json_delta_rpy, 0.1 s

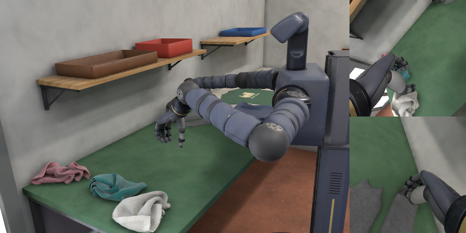R 664 -421 15, 2 1 -100, 82 57 2, 0, tips 18 48 119, 24 59 125, 4 55 123, -12 55 122, -28 57 110. L 459 289 193, 0 0 -100, -82 58 0, 52, tips 15 -13 124, 21 -80 125, 4 -80 125, -13 -81 122, -27 -83 109. Base. Camera 148 1322 647, 27 -91 -32, -96 -26 -5

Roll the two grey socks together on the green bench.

{"right": {"position": {"x": -0.2, "y": -0.2, "z": -0.4}, "thumb": {"thumb_x": 1.1, "thumb_y": 1.2, "thumb_z": -0.3}, "index": {"index_x": 0.1, "index_y": -1.3, "index_z": 0.2}, "middle": {"middle_x": 0.5, "middle_y": -1.2, "middle_z": -0.4}, "ring": {"ring_x": 0.0, "ring_y": -1.4, "ring_z": 0.0}, "little": {"little_x": 0.9, "little_y": -1.4, "little_z": 0.0}}}
